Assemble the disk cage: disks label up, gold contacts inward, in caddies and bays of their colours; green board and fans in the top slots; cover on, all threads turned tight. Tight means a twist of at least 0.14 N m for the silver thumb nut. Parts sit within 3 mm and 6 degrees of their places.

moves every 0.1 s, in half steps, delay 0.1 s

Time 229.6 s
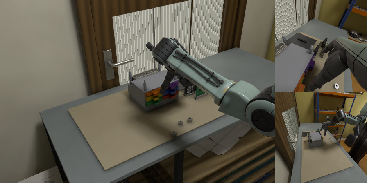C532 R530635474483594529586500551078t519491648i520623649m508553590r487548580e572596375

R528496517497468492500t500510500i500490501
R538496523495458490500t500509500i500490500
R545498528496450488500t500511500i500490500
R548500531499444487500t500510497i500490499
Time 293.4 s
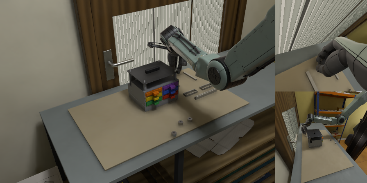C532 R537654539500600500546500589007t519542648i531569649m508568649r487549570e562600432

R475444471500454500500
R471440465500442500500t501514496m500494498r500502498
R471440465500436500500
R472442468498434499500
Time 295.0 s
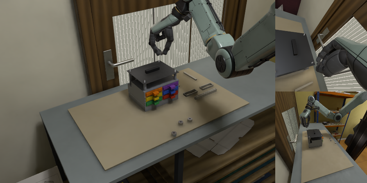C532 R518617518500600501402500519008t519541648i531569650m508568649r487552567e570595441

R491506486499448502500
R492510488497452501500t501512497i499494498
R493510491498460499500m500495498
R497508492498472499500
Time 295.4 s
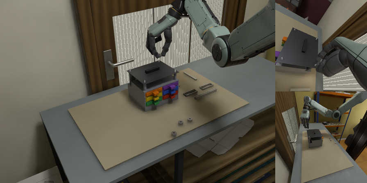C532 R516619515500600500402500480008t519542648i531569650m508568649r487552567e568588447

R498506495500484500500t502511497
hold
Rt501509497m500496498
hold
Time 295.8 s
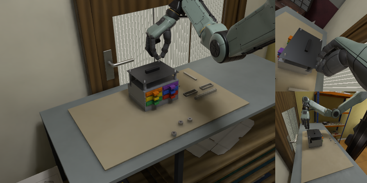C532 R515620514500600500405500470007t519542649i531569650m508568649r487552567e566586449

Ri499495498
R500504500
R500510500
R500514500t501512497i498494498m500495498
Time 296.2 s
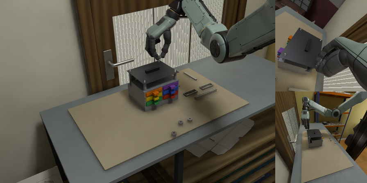C532 R515620515500600500404500470008t519541648i531568649m508568649r487552567e566586449

R500514500i498493498
R500510500
hold
Rt502511497i499494498
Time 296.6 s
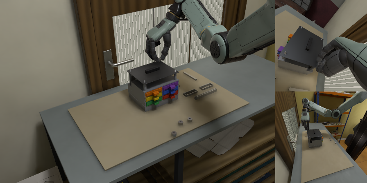C532 R515623515500600500404500470008t519541649i531568650m508568649r487552567e566586449

Rt502510497m499496498
Ri499495498
R500500500500502500500t501509497
R500500500500504500500m500497499
R500500500500508500500
R500500500500510500500t502511497i499494498m500496498
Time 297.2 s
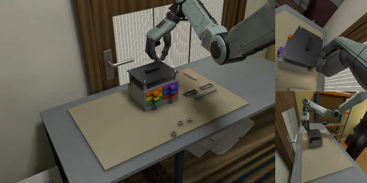C532 R515623515500600500404500473008t518541648i531568649m508568649r487552567e567587448

R500500500501516498500t502512497m500495498
R500500500501528498500
R500500500500542500500
R500500500500558500500
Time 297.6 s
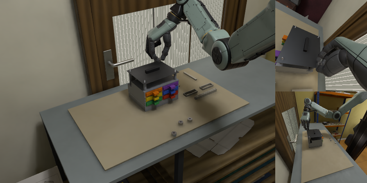C532 R515623515501600500401501490007t518541649i531568649m508568649r487552567e567590445

R498500499501566498500
R498500499501568498500
R500500500500568500500t502510497m500496498
R500500500500568500500i499495498
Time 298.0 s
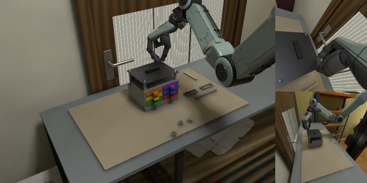C532 R515623515501600499408501539007t518541649i531568649m508568649r487552567e569600435

R500500500499568497500t502509497
R500500500499568497500m500497499
R500498500501562498500
R500498500500548500500t502511497m500496498
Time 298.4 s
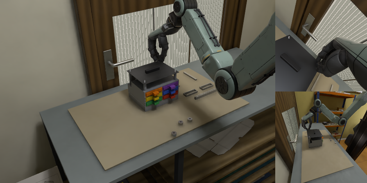C532 R515623514501600498439502579008t519541648i531568649m508568649r487552567e567605426

R500498500500528500500t502512497i498494498m500495498
R500498500501512498500
hold
hold
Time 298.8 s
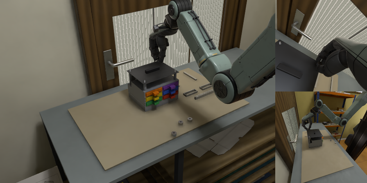C532 R515623514501600498455502589008t519541649i531568649m508568649r487552567e565606423

R501500503t502509497i499495498m499496498
R503502503500498500500t501503499i500498499m500499499
R509500505500496500500t499500500i500501500m500501500
R514500508500492500500t499500500
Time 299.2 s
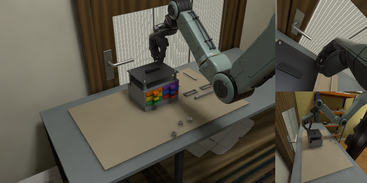C532 R515623515501600498454502589009t519540649i531568649m508568649r487552567e565606423

R517500511500490500500t499500500i499501500m500502500
R518502514500490500500t500500499
R506502511498490499500t500498499i499501499m500504500
R489500506498490499500t500498500
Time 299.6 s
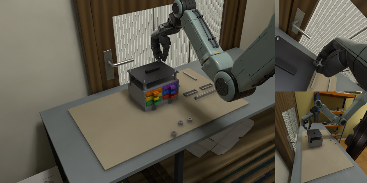C532 R518623517501600498448502585012t519540648i530571650m508570649r487552567e567606425

R477500500500490500500r500500501
R471500491500490500500m500502501r500498506
R470500484500490500500t502501500
R469502480499490502500t506504500i501500501
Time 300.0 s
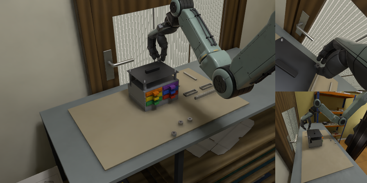C532 R514623517502600498442503581020t514533649i530573649m508573650r487550570e565604427

R477502472499490502500t508507499
R489500468500490500500t506508499
R511500478500492500500t501503499r500499502
R526498493500492500500t499500500i500501500r500499504
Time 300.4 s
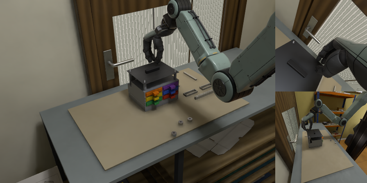C532 R510623511502600498435503576015t521539649i531573650m508574650r487550573e565606424

R535500509500490500500r500499505
R538502523500490500500
R542502531498492499500m499494498
R537502531498492499500m499493497
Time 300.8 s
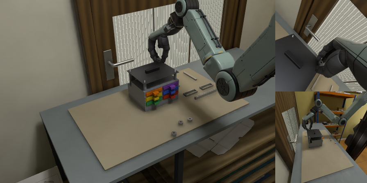C532 R517623513502600499430502571019t520539649i532576651m509577651r487548578e568606425

R521500529500492500500i498495499m500498499
R498502523500490500500i498492498
R479500509500490500500i498494498m500501500
R468498494500490500500i500499499
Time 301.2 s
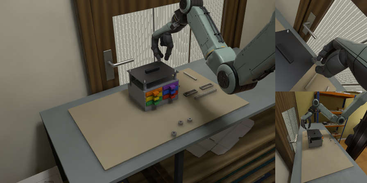C532 R519623519502600498425503566016t520538649i531573650m508573649r487548578e569603430

R469500486500490500500i500501500m500501500r500500501
R473500481500492500500
R474500477500492500500
R476500474500490500500
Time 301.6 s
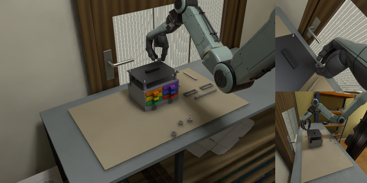C532 R513623516502600498421503561021t515533649i530573649m508574649r487548579e567602431

R484500468500490500500t506507499
R498500467500490500500t505508499
R518500481499490502500t501503500
R530500501499490502500t499500500
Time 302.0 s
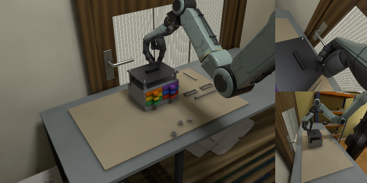C532 R511623509503600499416503554015t521539649i530574649m508574649r487548579e567604427

R531500520500490500500
R529500535500492500500
R529502541498492499500t499499500m499494499
R527500541498492499500m499493498
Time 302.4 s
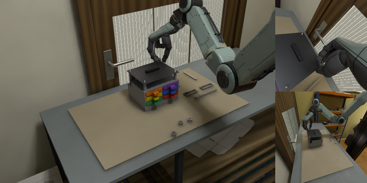C532 R517623514502600499412502548019t520539649i531576650m509577650r487548579e569603430

R513502533501492498500m500498500
R494502521500492500500i499493499
R487498510500494500500i499494499m500501500
Ri500498500
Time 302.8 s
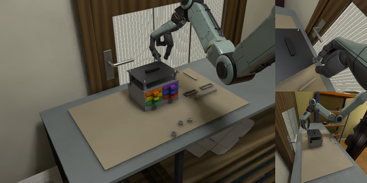C532 R518623520502600498409502542016t519538649i531574650m508574650r487548579e570599436

R498500499i500501500
hold
hold
hold
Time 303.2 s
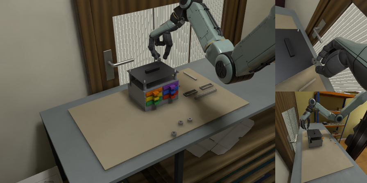C532 R518623520502600499409503542017t519538649i531574650m508574649r487548579e569598437

R488500493
R476500484
R476500478
R480500475500498500500
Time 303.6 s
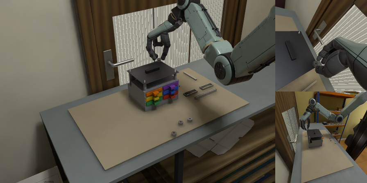C532 R515623518502600499409503542017t518538649i531574650m508574649r487548579e568598436

R481500471500496500500
R483500468500496500500t506504499
R491500467500496500500t507507499
R505500470500496500500t506508499
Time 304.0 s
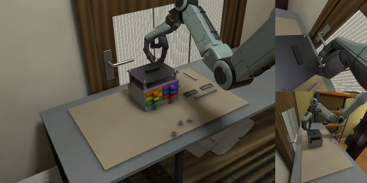C532 R512623512503600499408503540020t518535649i531574650m508574649r487548579e567601433

R520502486499496502500t501502500
R528500504497496501500t499500500
R526500523498496499500t498498500
R522500538500496500500
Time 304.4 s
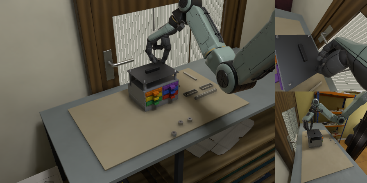C532 R515623510502600499407502536018t521539648i531574650m509578651r487548579e569603431

R523502545500496500500m499493498
R522500543m499493498
R509500533501498498500m500498500
R489500517i499492498
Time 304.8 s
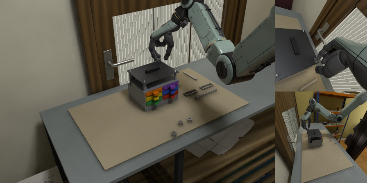C532 R519623519502600499406502534019t520538648i532580651m508573649r487548579e570598437

R477498500500496500500i499494499m500501501
R473500485i500498500m500501500
R477500476500496500500i500501500
R482500474500496500500
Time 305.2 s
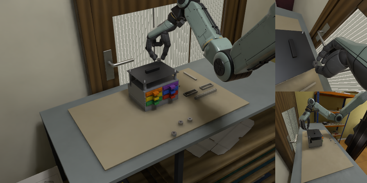C532 R514623518502600499405503532017t519537648i531573650m508574650r487548579e568597438

R486500471500496500500t502502500i500501500
R487500467500496500500t504505500
R494500466500496500500t505507499
R507500471500496500500t504508499
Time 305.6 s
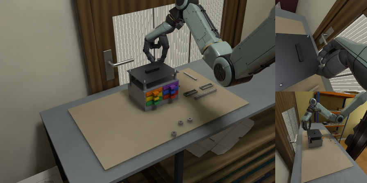C532 R512623512503600499404503529019t519535649i531574650m508574650r487548579e567599435

R523500490500496500500t501502500
R529500509t499499500
R524500526499496502500
R518500541500496500500
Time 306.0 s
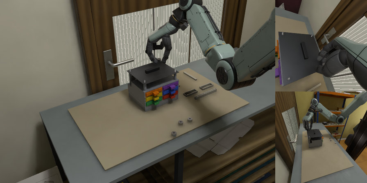C532 R516623510502600500403502526018t520539649i531574650m509578651r487548579e569601433

R518502548m499494498
R515500544500498500500m500493498
R504500534500496500500m500498499
R489500517i498492498
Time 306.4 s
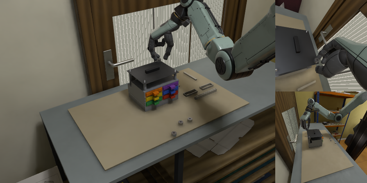C532 R518623519502600499403502523019t519538648i532579651m508574649r487548579e570596439

R477500498501496498500m500501500
R475500482i500499500m500501501
R478500472502496501500
R486500471
